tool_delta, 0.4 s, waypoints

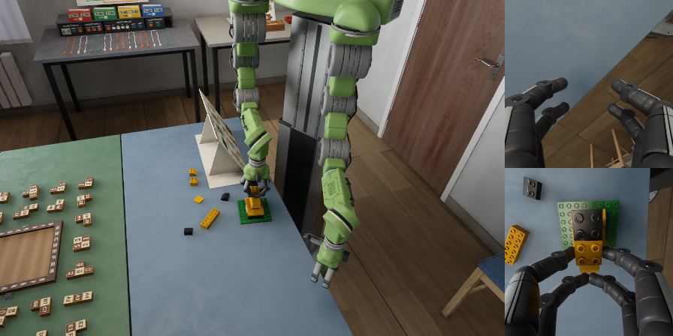R 35 948 968, -1 100 1, 99 1 15, 26, tips 19 -21 146, 18 21 146, -18 5 142, -18 -6 142. L 251 955 622, 0 100 0, 53 0 85, 53, tips 19 35 146, 18 -35 146, -18 -34 146, -18 35 147. Base. Camera 1074, 2 65 76, 100 -2 0

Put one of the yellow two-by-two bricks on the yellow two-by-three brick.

R501500500500499500506t500495500i500504499m500506501r500494501 L500500500500500500501t500501500i500500500m500500500r500499500 B500500500
